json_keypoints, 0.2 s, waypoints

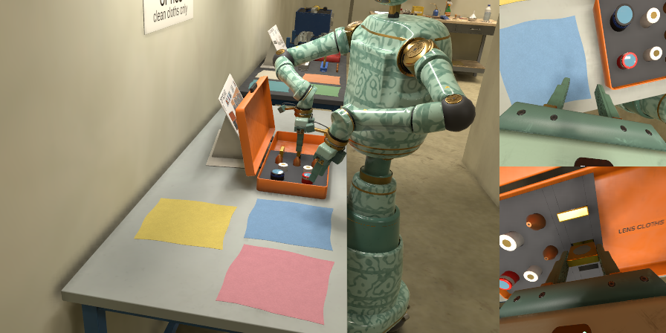R 312 -56 83, 1 0 -100, -40 -92 0, 50. L 374 295 125, 23 -25 -94, -73 -68 0, 48. Base. Camera 901 1540 726, -22 -89 -40, -97 22 5
{"right": {"points": [311.2, -55.9, 203.2, 325.7, -24.0, 83.3, 298.1, -87.9, 83.1]}, "left": {"points": [346.4, 325.3, 237.8, 349.2, 271.7, 125.2, 398.9, 318.0, 124.9]}, "base": [0.0, 0.0, 0.000]}

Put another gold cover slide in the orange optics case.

{"right": {"points": [310.6, -56.0, 198.8, 323.0, -28.7, 78.9, 299.4, -83.4, 78.8]}, "left": {"points": [346.2, 325.1, 237.9, 349.1, 271.5, 125.3, 398.8, 317.8, 125.1]}}
